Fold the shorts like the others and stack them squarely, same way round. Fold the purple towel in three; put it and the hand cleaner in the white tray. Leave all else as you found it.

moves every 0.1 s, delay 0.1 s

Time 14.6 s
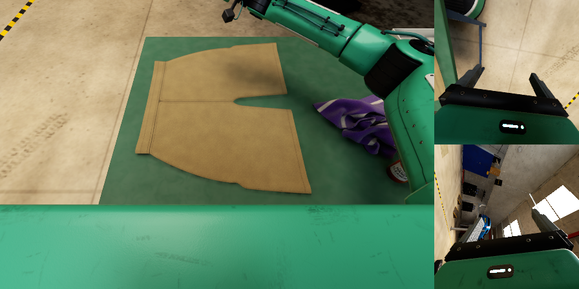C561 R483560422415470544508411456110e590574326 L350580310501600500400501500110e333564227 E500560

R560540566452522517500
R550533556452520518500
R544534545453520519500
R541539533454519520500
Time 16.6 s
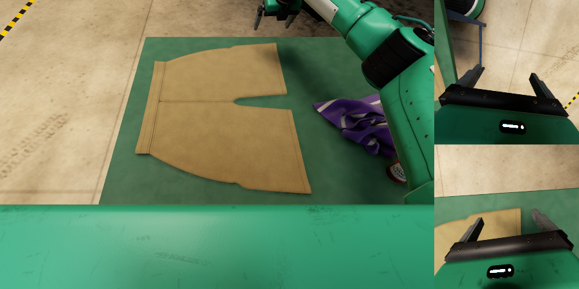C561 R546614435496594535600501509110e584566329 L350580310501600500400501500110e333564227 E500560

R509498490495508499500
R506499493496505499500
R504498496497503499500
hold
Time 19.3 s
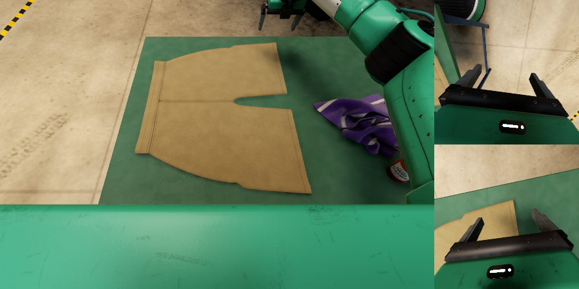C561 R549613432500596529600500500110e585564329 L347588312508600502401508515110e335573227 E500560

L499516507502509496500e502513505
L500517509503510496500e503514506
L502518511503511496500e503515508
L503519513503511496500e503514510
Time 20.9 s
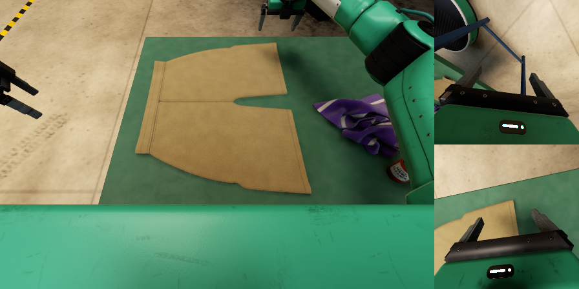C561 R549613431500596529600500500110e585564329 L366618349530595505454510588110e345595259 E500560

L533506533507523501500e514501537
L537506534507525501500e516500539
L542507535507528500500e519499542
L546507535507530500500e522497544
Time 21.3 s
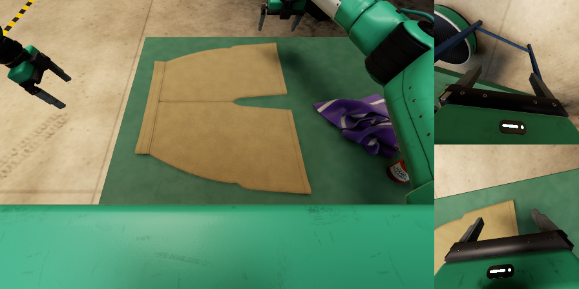C561 R549613431500596529600500500110e585564329 L381621364530595503489500599110e351595276 E500560

L550507534507532500500e526495545
L552506533507534501500e529493545
L553504531507535501500e531490545
L552500529507534502500e531486542
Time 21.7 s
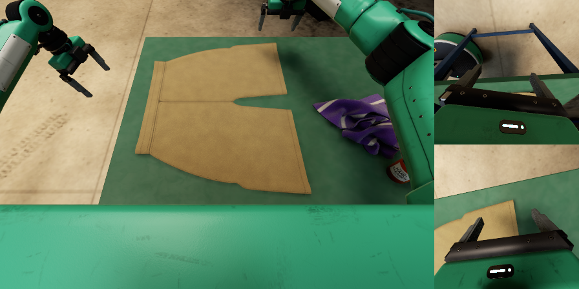C561 R548613431500596529600500500110e585564329 L402625379529596497538491592110e363591294 E500560

L549497527507532503500e532483540
L544495524507530504500e531481536
L539493521507529504500e529479532
L534490520507527505500e529479529
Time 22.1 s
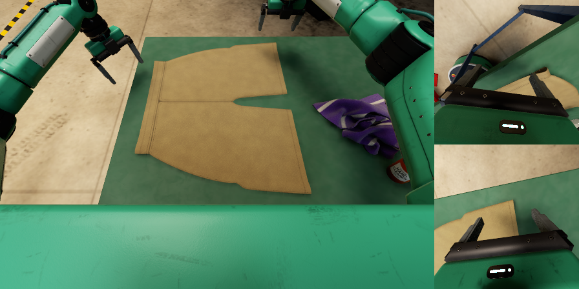C561 R548613431500596529600500500110e585564328 L422624390522597493577487563110e375583310 E500560

L529488519506525506500e529478526
L525488516505522506500e526477522
L522488514505520506500e524478519
L518488513504518505500e522480515
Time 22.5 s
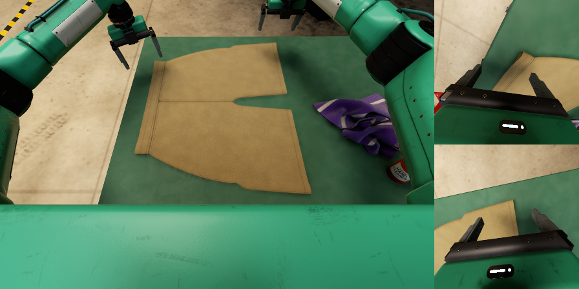C561 R548613431500596529600500500110e585564328 L434620398512599495595490530110e385573319 E500560

L514488511504515505500e519481513
L511488509503513505500e518484511
L509489507503511504500e516487510
L506492506502508503500
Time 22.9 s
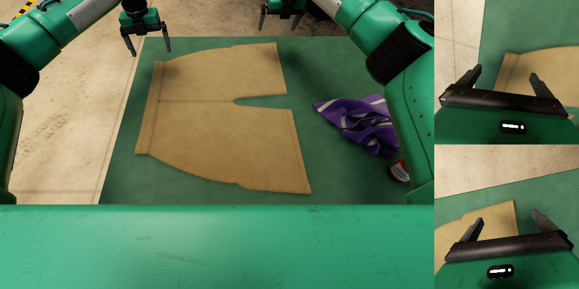C561 R548613431500596529600500500110e585564328 L440615403503600498600497507110e392565323 E500560

L504494504502505502500
L502496501501503502500
L501497500
hold
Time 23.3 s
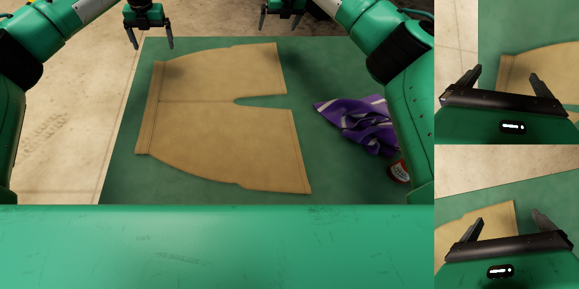C561 R548613431500596529600500500110e585564328 L441613405500600500600500500110e394564324 E500560

hold
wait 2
L500499498
L500498497
hold
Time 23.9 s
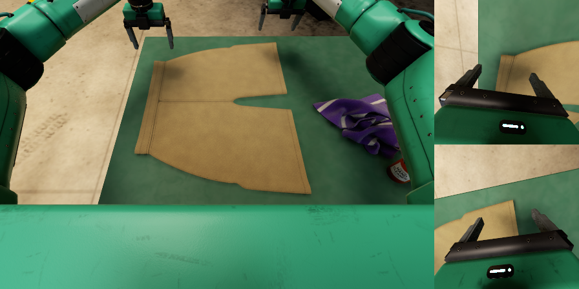C561 R548613431500596529600500500110e585564328 L441613405500600500600500500110e393564324 E500560

hold
hold
R498508501500500500480 L502508500500500500480
R496517503500500500460 L504518502500500500460
R495521504 L505523503
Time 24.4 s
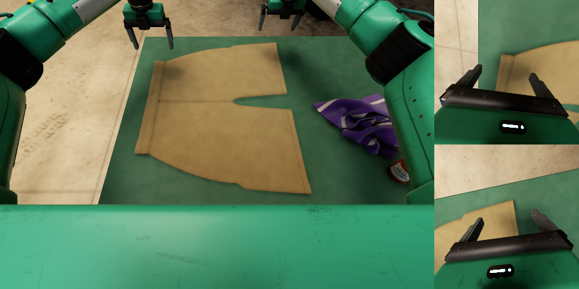C561 R548615432500596529600500500089e582566329 L442615405500600500600500500087e395566325 E500560

R495520504501500500471 L505522502500500499474
R495520504 L505520501
R495518503 L505519501
R497511501 L503512501
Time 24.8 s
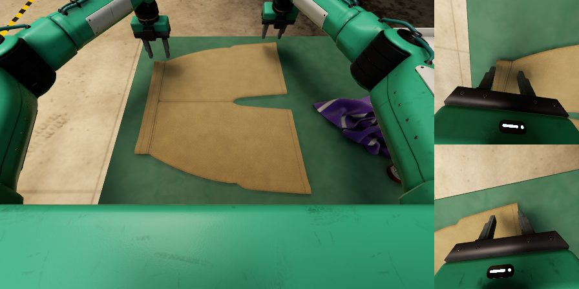C561 R546624434500595530600500500050e577569330 L444625407501600499600499500050e398570325 E500560

hold
hold
R501498498
R501500499 L500500499
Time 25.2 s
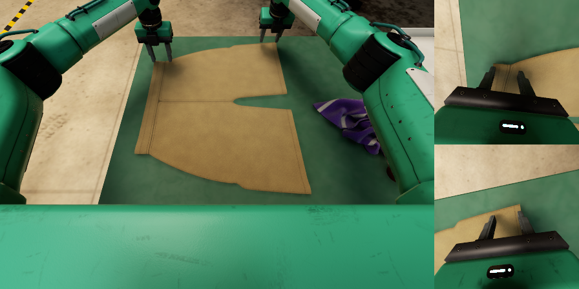C561 R545626435500595530600500500050e576570330 L444627407501600500600499500050e398571325 E500560

R501506499 L500507500e506501502
R501512498 L500513500
R501511498 L500511499
R500506498 L500506499
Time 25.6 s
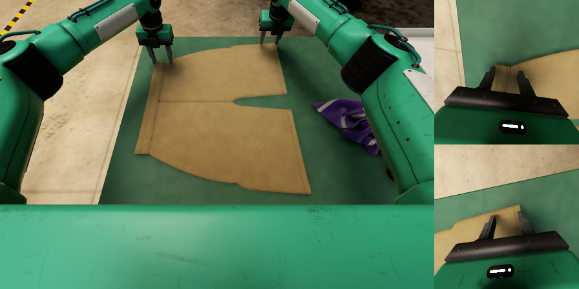C561 R545630435500595530600500500050e576572329 L444631407501600499600499500050e399572325 E500560

R500503498 L500502499
R500502498 L500502499
L500503499
hold
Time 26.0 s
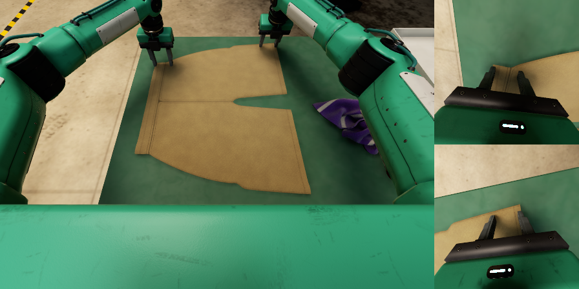C561 R545632435500595530600500500050e575573330 L444632408500600500600500500050e399573325 E500560

hold
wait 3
R499499498
hold
hold
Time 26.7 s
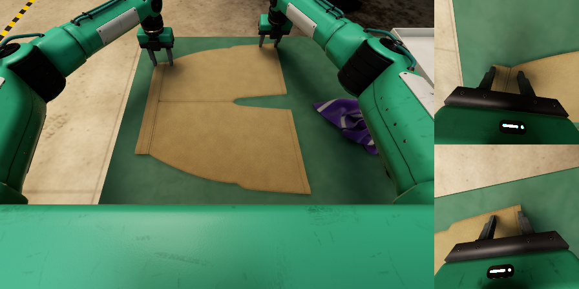C561 R545632435500595530600500500050e575573330 L444632408500600500600500500050e399573325 E500560

hold
R501501497
R501503495
hold
hold
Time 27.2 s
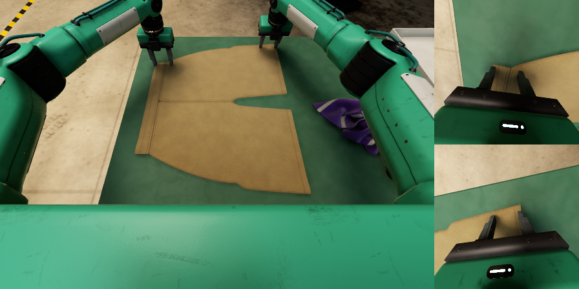C561 R545633434500595530600500500050e577573329 L444632408500600500600500500050e399573326 E500560

hold
R497502498500500500493 L503502499500500500492
R495502498500500500490 L506502499500500500490
R494502499499500500490 L507502499500500500493
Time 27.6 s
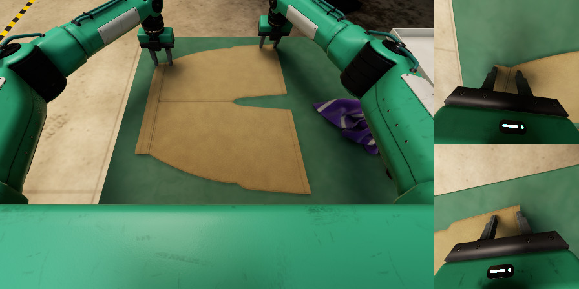C561 R544633434500595530600500500040e576574330 L445632408500600500600500500041e400573326 E500560

R495502499499500501490 L506502499500500499490
R496502499 L505502499
R496502498500500500492 L504502499500500500490
R495502498 L505502499
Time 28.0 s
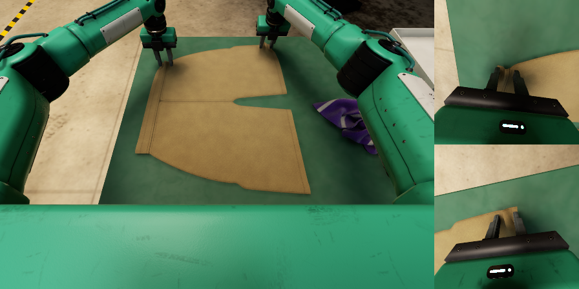C561 R543633434500595530600500500022e574573330 L447632408500600500600500500021e401573326 E500560

R495502498500500500493 L504502499500500500493
R494502499 L505502499
R495502499 L504502499
R496502498 L503503499
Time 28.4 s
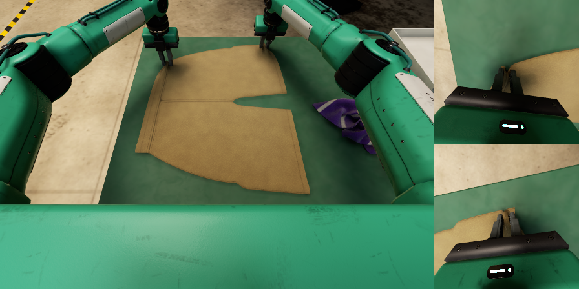C561 R541633434501595530600500500015e573573330 L449632408500600500600500500015e402573327 E500560

L502502499
R499502498500500501492 L502502499500500499492
R500502499500500501492 L501502499500500499492
R501502499500500500495 L501502499500500500494
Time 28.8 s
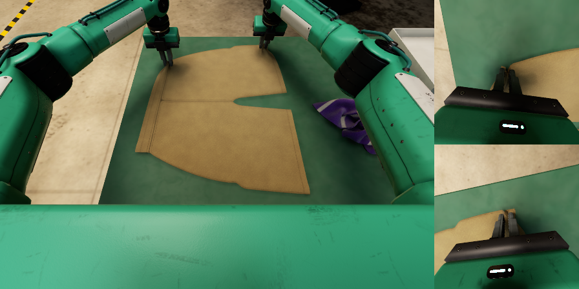C561 R541633434500595530600500500010e573573330 L449632408501600500600499500011e402573327 E500560

R500502498500500500495 L501503499500500500494
L501502499500500500495
hold
R500502499
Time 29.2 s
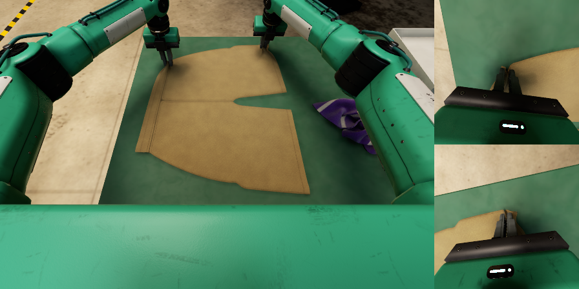C561 R540633434500595530600500500004e574574330 L449632408500600500600500500010e402573327 E500560

R500502499499500500490
hold
hold
hold
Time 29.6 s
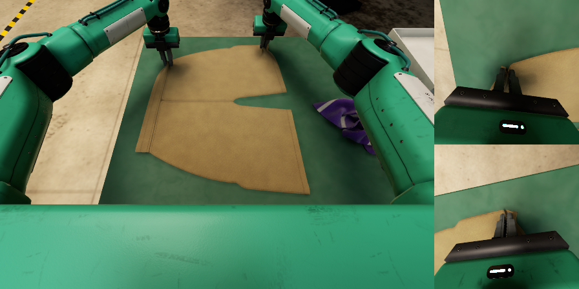C561 R540633434500595530600500500004e573573330 L449632408500600500600500500010e402573327 E500560

hold
R500483497501500500500e506490500 L501492498502500500500
R500464495502500500500 L501481496503500500500
R500454492 L501474495504500500500
R500455489501500501500 L501475494504500500500
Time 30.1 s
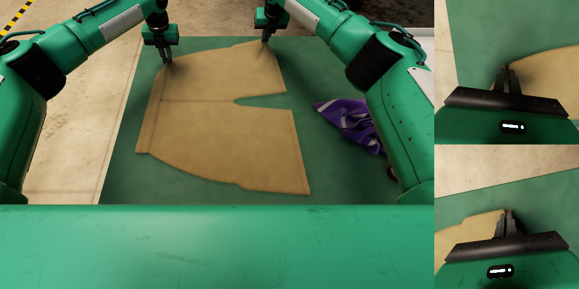C561 R540621432500595531600500500004e579568329 L450626406500600504600500500010e398570325 E500560

R500459487502500500500 L500478493504500500500
R500461486 L500479493504500500500e490491497
R500462484501500500500 L500479492504500500500e490491497
R500462482501500500500 L500480491504500500500e490491497
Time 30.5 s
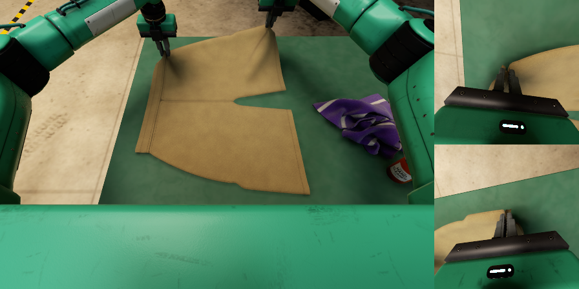C561 R540604427500594534600500500004e588561328 L450617404500599510600500500010e393567323 E500560

R500464479502500500500 L500480490504500500500e490494496
R500464478 L500480489504500500500e490494496
R500466476501500500500 L500482488503500500500
R499468474501500500500 L500482488503500500500
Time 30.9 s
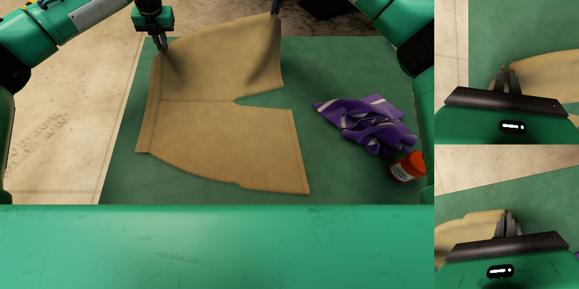C561 R540589418500593536600500500004e596556325 L450609400500599516600500500010e387563321 E500560

R499470472501500500500e515489493 L500482487504500500500
R500471470501500500500e515488493 L500483486504500500500
R500472469501500500500e515491492 L500484485504500500500
R500475468501500501500e516492491 L501484485504500499500
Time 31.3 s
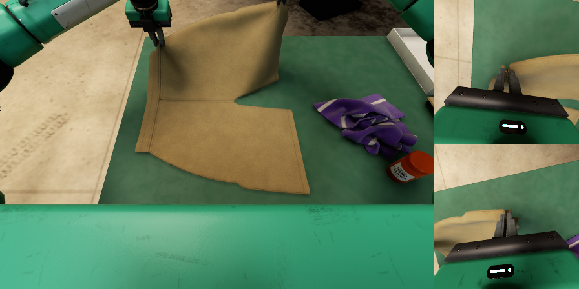C561 R540577405500592538600500500004e604551321 L450602394500598522600500500010e382561319 E500560

R500478467501500501500 L501486485504500500500
R499479465502500500500 L500486484504500500500
R499481463 L500487483503500500500
R499484465501500500500 L500488483503500500500
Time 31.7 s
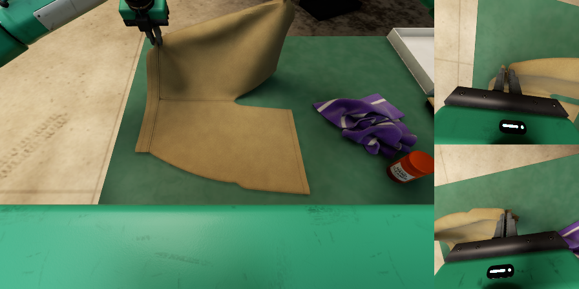C561 R540568391500591541600500500004e611549317 L450596388501596528600500500010e377559316 E500560

R500490478 L500493489502500500500
L500497496
hold
hold
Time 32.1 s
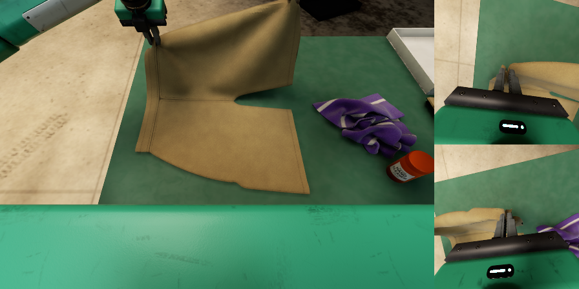C561 R540566386500591541600500500004e613548316 L450595385501596529600500500010e375559315 E500560

hold
R500498498
hold
hold
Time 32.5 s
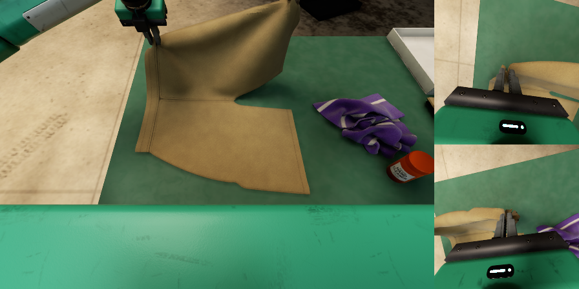C561 R540566386500591541600500500004e613548316 L450594385501596529600500500010e375559315 E500560

hold
hold
hold
hold
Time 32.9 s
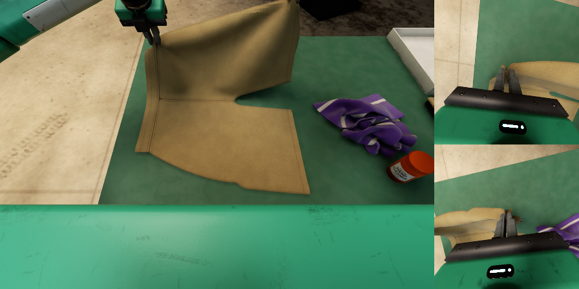C561 R540566386500591541600500500004e613548316 L450595385501596529600500500010e375559315 E500560

hold
hold
hold
hold
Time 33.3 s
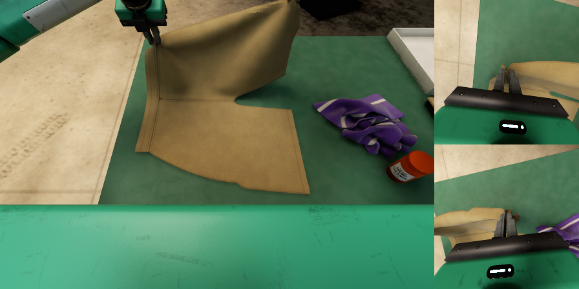C561 R540566386500591541600500500004e613548316 L450595385501596529600500500010e375559315 E500560

hold
hold
hold
hold
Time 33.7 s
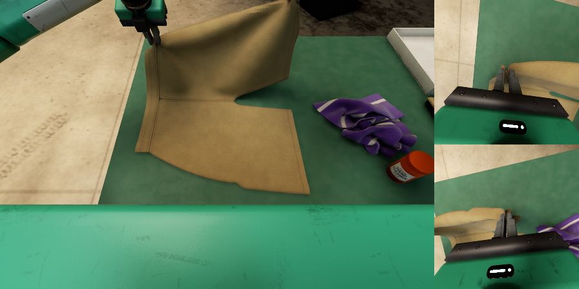C561 R540566386500591541600500500004e613548316 L450595385501596529600500500010e375559315 E500560

hold
hold
hold
hold
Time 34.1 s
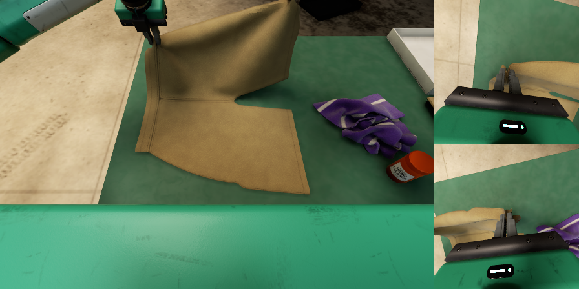C561 R540566386500591541600500500004e613548316 L450595385501596529600500500010e375559315 E500560

hold
hold
hold
hold
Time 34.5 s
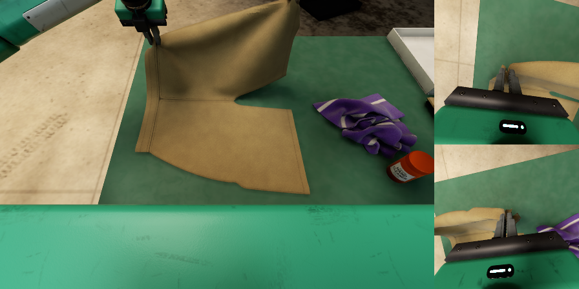C561 R540566386500591541600500500004e613548316 L450595385501596529600500500010e375559315 E500560

hold
hold
hold
hold
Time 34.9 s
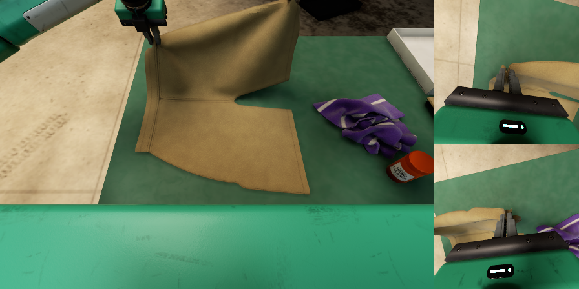C561 R540566386500591541600500500004e613548316 L450595385501596529600500500010e375559315 E500560

B497500500
B487500500
B474500500
B460500500
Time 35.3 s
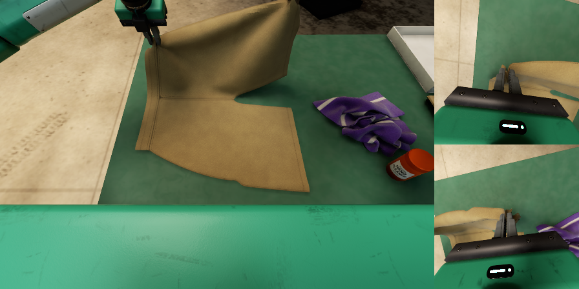C561 R540566385500591541600500500004e613548314 L450595384501596529600500500010e375559313 E500560

B450500500
B443500500
B439500500
B439500500
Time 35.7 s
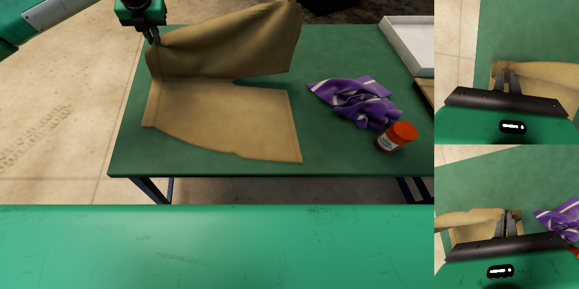C561 R540566385500591541600500500004e613548315 L450594385501596529600500500010e375559314 E500560

B442500500
B449500501
B459500501
B471500500
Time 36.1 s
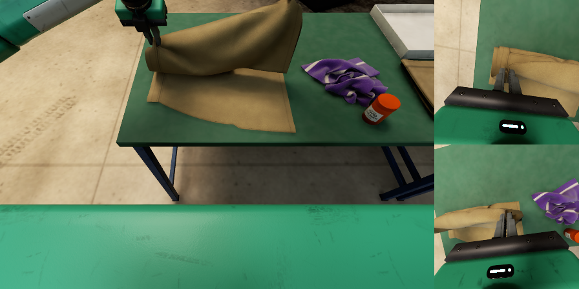C561 R540565386500591541600500500004e613548317 L450594386501595530600500499010e375559316 E500560

B485500500
hold
hold
hold
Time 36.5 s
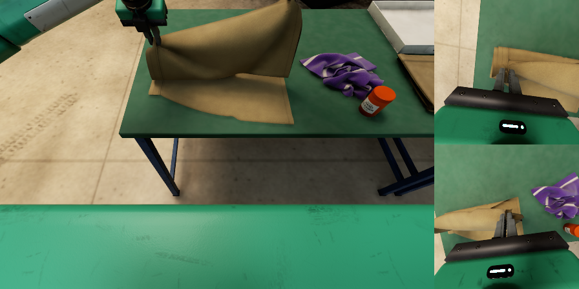C561 R540566386500591541600500500004e613548315 L450595386501596529600500500010e375559315 E500560

hold
hold
hold
hold
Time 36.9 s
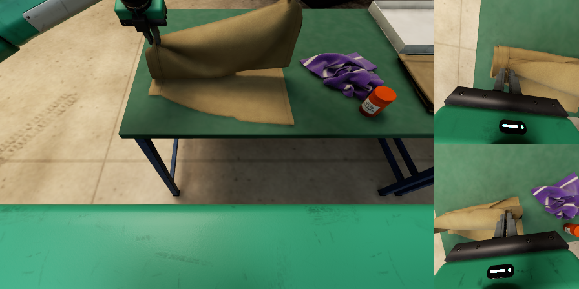C561 R540566386500591541600500500004e613548316 L450594385501596529600500500010e375559315 E500560

L500500499
hold
hold
hold
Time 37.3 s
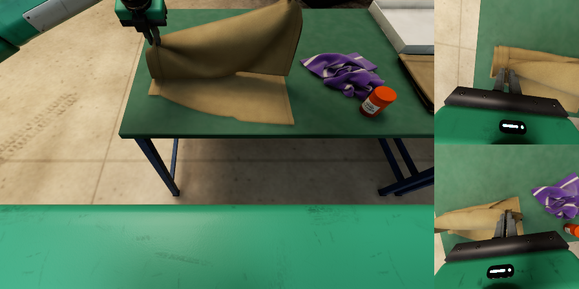C561 R540566386500591541600500500004e613548316 L450595385501596529600500500010e375559315 E500560

hold
hold
hold
hold
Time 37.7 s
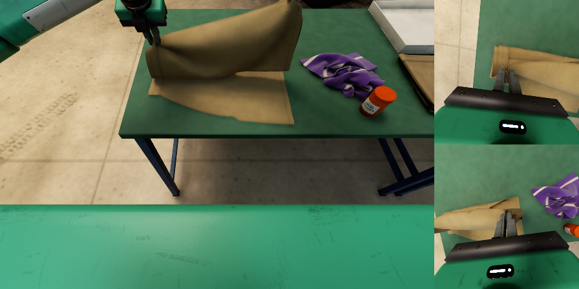C561 R540566386500591541600500500004e613548315 L450595385501596529600500500010e375559315 E500560

hold
hold
hold
hold
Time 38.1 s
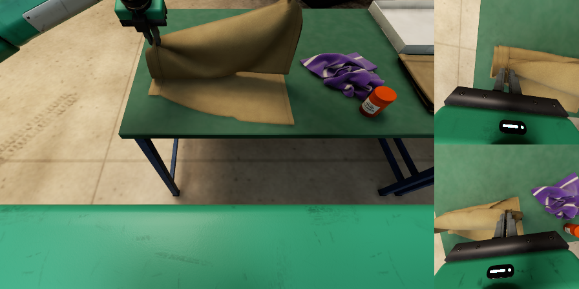C561 R540566386500591541600500500004e613548316 L450595385501596529600500500010e375559315 E500560

hold
hold
hold
hold
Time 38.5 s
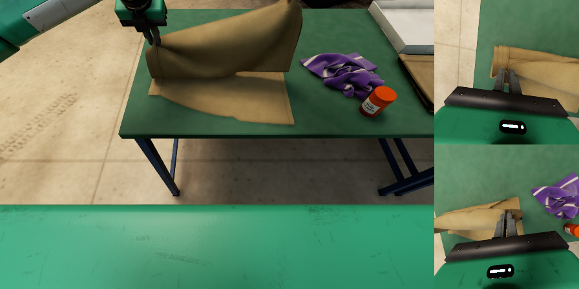C561 R540566386500591541600500500004e613548316 L450595385501596529600500500010e375559315 E500560

hold
hold
hold
hold
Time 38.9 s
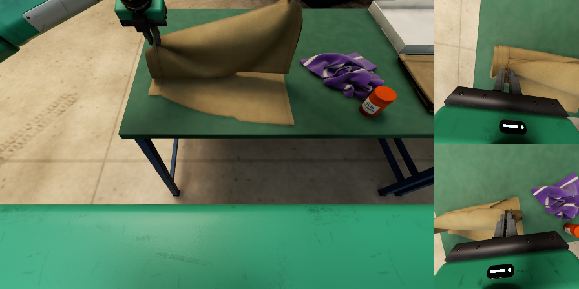C561 R540566386500591541600500500004e613548316 L450595385501596529600500500010e375559315 E500560

hold
R501494508502500500500 L500491509502500500500
R502490517503500500500 L500483520505500500500
R502488522504501500500 L501480525506500501500
R501488522504501500500 L500481524506500501500
